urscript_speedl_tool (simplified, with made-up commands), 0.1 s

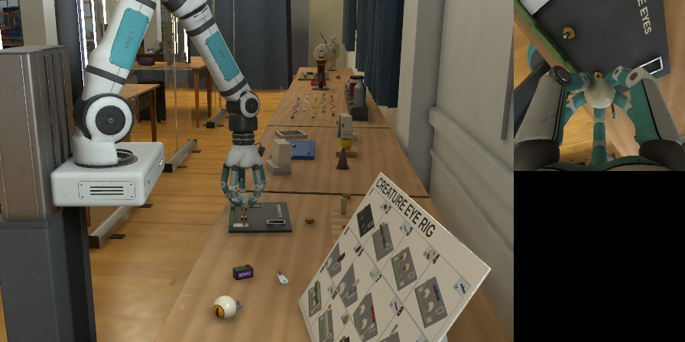R -35 481 1466, 1 99 -10, 13 -10 -99, 37, tips 0 -26 146, 25 -8 146, 16 22 146, -15 22 146, -25 -8 146. Base. Camera 551, 0 26 96, 100 0 0

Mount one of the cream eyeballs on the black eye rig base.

speedl(in_tool([-0.005, -0.004, 0.022, 0.00, 0.00, 0.00]), a=5)
rq_move(219)
set_thumb([0.000, 0.000, 0.000])
set_index([0.000, 0.000, 0.000])
set_middle([0.000, 0.000, 0.000])
set_ring([0.000, 0.000, 0.000])
set_little([0.000, 0.000, 0.000])
set_base([0.000, 0.000, 0.00])
